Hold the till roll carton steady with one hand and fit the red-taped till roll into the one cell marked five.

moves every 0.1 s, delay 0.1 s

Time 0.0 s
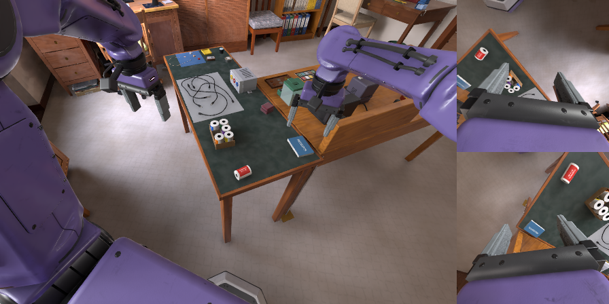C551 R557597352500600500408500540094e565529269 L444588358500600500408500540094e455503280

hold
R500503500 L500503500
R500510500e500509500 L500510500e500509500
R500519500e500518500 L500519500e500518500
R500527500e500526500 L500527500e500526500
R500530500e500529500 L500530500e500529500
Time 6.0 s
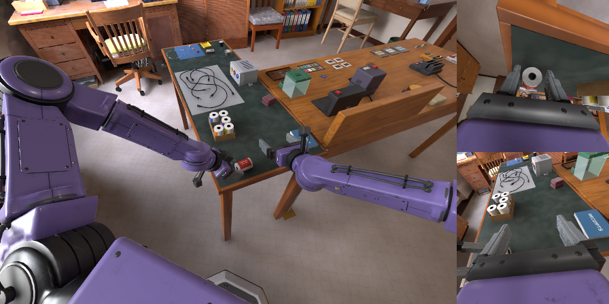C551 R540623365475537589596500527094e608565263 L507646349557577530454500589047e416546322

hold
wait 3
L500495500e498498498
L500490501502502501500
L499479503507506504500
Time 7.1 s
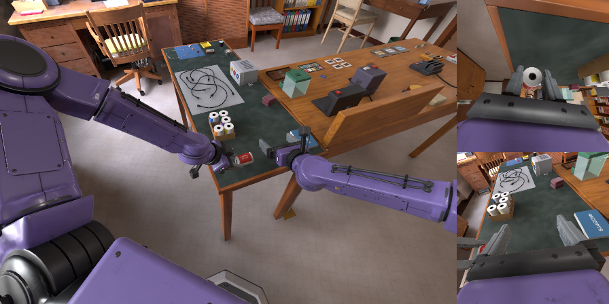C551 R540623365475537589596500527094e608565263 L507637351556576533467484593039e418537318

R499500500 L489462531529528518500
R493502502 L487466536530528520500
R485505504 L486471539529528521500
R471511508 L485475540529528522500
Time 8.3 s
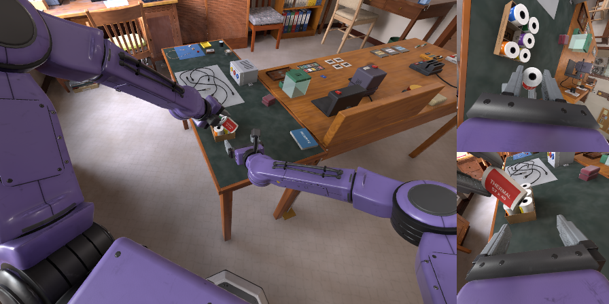C551 R507636376475538589596500527094e582576280 L494616385543571555571435528039e434517307

R470514518 L493497521514514515500
R484508511 L496498512509509509500
R492504506
hold
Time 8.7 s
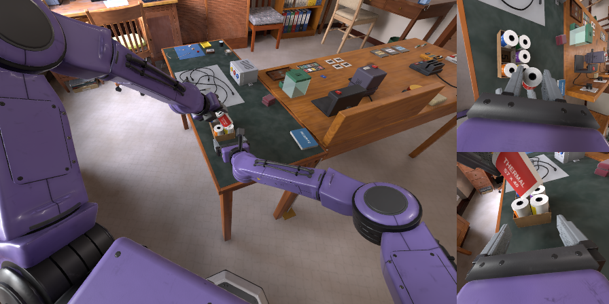C551 R498640382475538589596500527094e569583282 L492615392541570559583445507039e437518308

hold
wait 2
R500501503 L499499502502502503500
R499502506 L498499506505505506500
R498504512 L495500512509510512500
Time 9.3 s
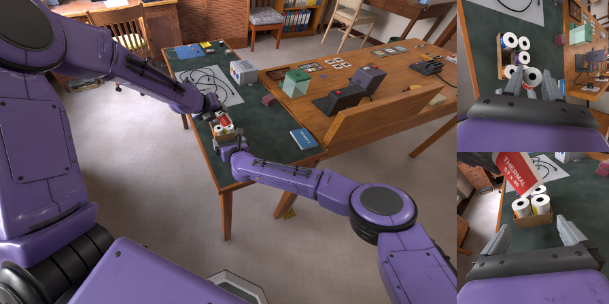C551 R498641382475537589596500527094e568584282 L492615392541569560584446505039e437518309

R497507517 L494501517513514517500
R495508521 L492502521516518522500e523502504
R495509522 L492504522518521525500e533503504
R495507518 L492506520518521526500e540503503
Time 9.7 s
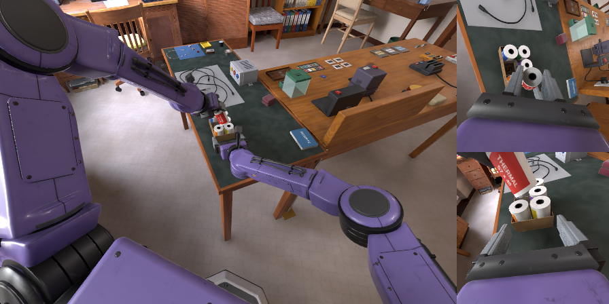C551 R497643387475538589596500527094e563587282 L490615397538568563591461488039e440519310

R496505513 L494508516517520525500e545505502
L496508512514516521500e544505500
R499501504500500500491 L498507508511512516500
hold
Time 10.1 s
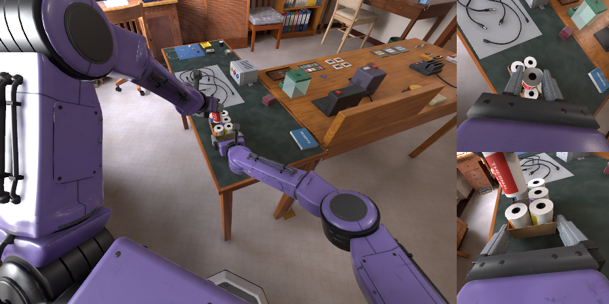C551 R495645392475538589596500527094e556590282 L487617403534566567592490463039e453520310

hold
L500501500
hold
hold
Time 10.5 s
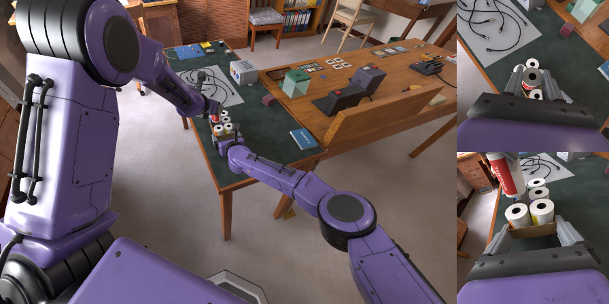C551 R495645392475538589596500527087e555590282 L487618404533564569591500458039e459521310

hold
L497507501499500498500
L496513503498500495500
L495519503497500492500
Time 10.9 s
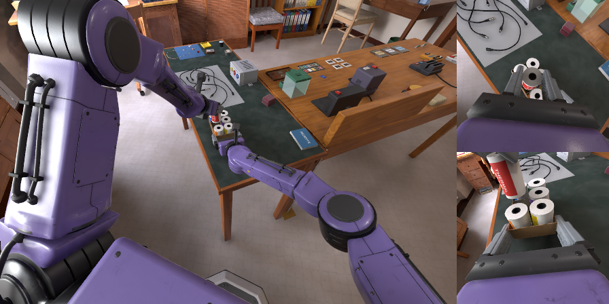C551 R495645393474538589596500527087e555590282 L487620404533565569591499458039e459521310

L496519503497500491500
L497517502497500493500
L499512501
L499508500
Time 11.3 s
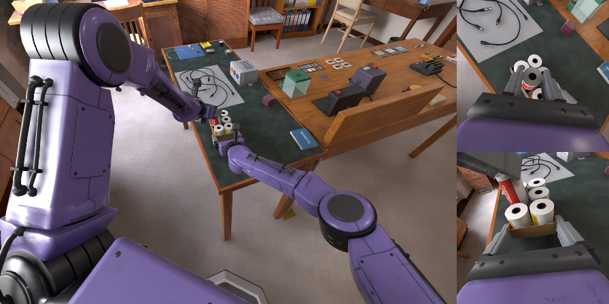C551 R495645392475538589596500527087e555590282 L486625405538564567590490458039e453525315

L498504500
L498502501
hold
L500503500501500502500
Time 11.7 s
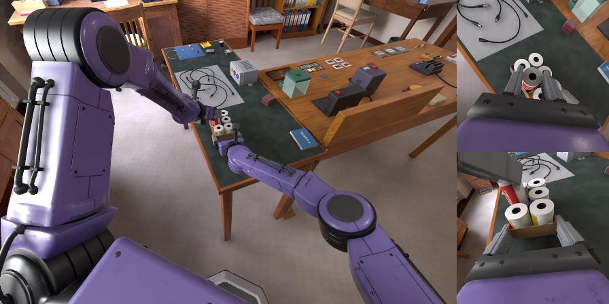C551 R495645392475538589596500527087e555590282 L485627405539564566590488458039e451527317

L501505499502500505500
L502505499
hold
hold
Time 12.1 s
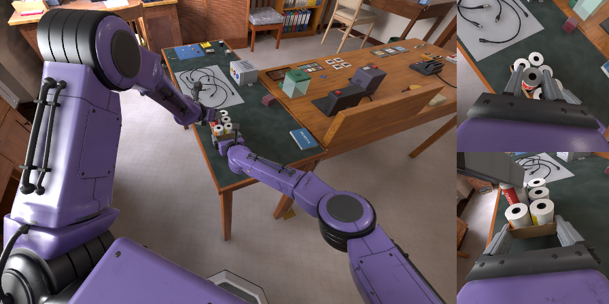C551 R495645393475538589596500527087e555590282 L486628405537564567590492458039e455527317

hold
hold
L501505499501500503500
L503510498502500506500
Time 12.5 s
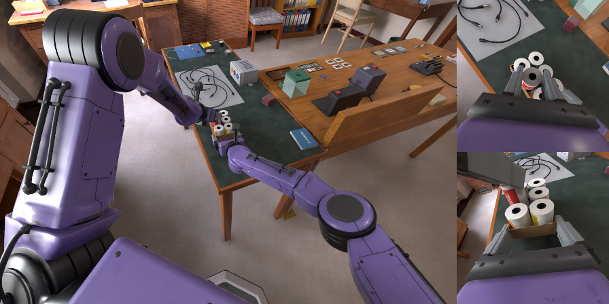C551 R495645392475538589596500527087e555590282 L486628405537564567590493458039e456527316

L503516498503500506500e540512496
L503518498502500505500
L502514499502500503500
L501508499501500502510
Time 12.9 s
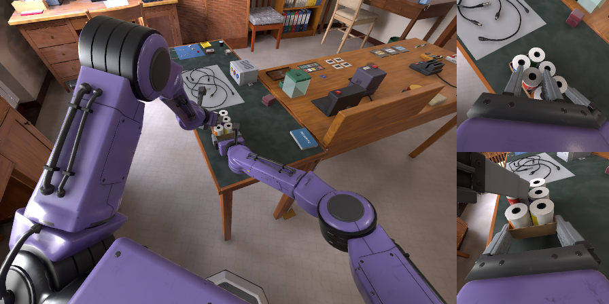C551 R495644392474538589596500528087e555590282 L487633404533565569590499457039e465530316

L501503500501500501506
hold
hold
hold
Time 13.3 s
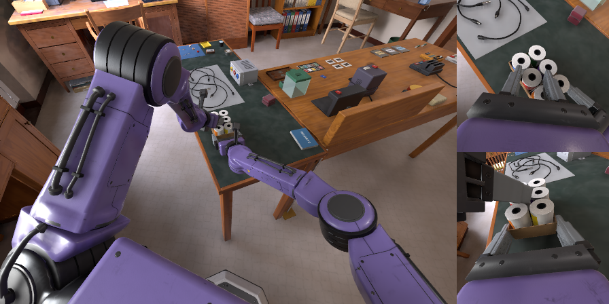C551 R495644392474538589596500528087e555590282 L487634404532564569590500457045e469532316

hold
R500500500500500500507 L500495499500500500506
L499489499500500500530
L496477497
R500500498 L492465494500500500519
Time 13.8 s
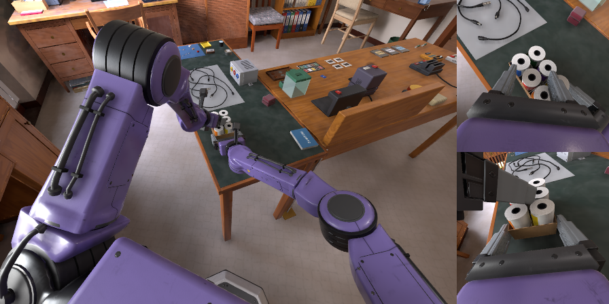C551 R495645393474538589596500528094e555590282 L487633404532564569590500457075e469531315

R501498494 L484453487
R503495487 L475447481
R508488474 L468447475e450457466
R511483461e545471502 L465452473e444461465
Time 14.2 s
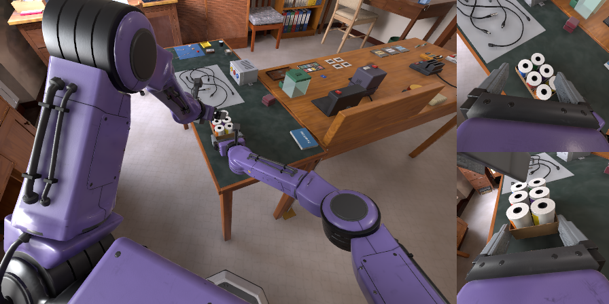C551 R496644391474538589596500528094e557589282 L483621401532564570591501458094e462521309

R515478450 L469462475e449471469
R516477445 L476473480e460480475
R514480451 L485485487e474489484
R511484462 L492493494499500500500e486495492
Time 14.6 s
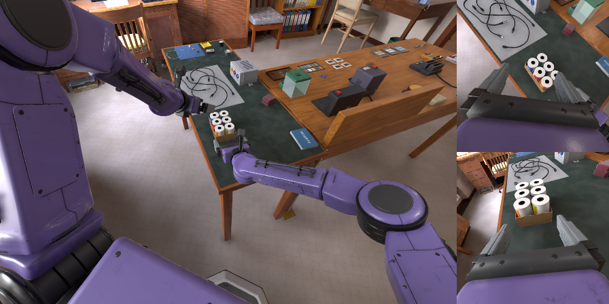C551 R499638378474537589596500528094e572580282 L473607394532564570590501457094e447511299

R507490477
hold
hold
hold
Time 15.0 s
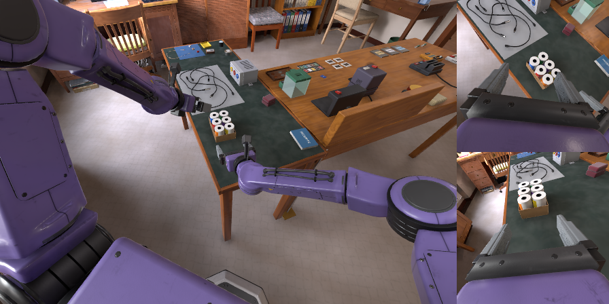C551 R502634368474538589596500528094e579575281 L471606392532565569590500457094e444509297

hold
hold
hold
hold
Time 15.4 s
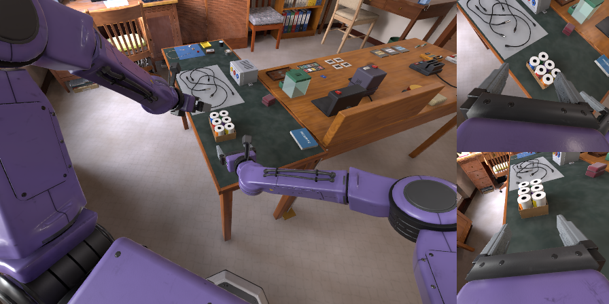C551 R502634368474538589596500528094e580574281 L471606392532565569590500457094e444509297

hold
hold
hold
hold
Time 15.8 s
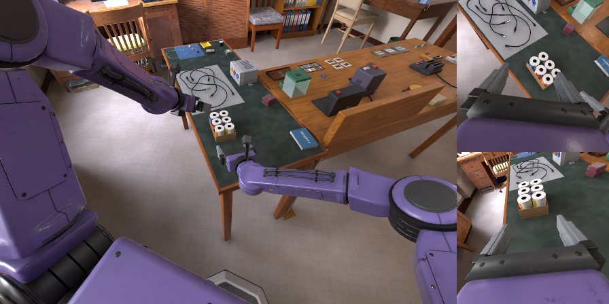C551 R502634368474538589596500528094e580574281 L471606392532565569590500457094e444509297

done
